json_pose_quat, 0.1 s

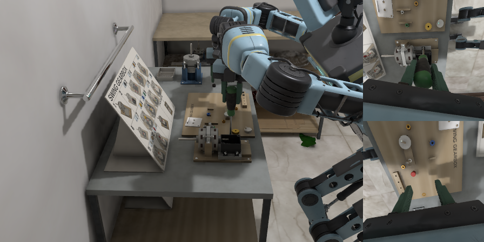R 482 -269 126, 0 0 -100, 100 -6 0, 52. L 472 22 187, -1 0 -100, -95 33 1, 33. Base. Camera 596 1053 721, 3 -86 -51, -100 -2 -3
{"right": {"position": [0.482, -0.269, 0.126], "rotation": [0.000, 0.728, 0.686, -0.001], "gripper": 0.052}, "left": {"position": [0.472, 0.022, 0.187], "rotation": [0.002, 0.580, -0.815, -0.004], "gripper": 0.033}, "base": [0.000, 0.000, 0.000]}

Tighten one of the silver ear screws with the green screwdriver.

{"left": {"rotation": [0.002, 0.581, -0.814, -0.004], "gripper": 0.000}}
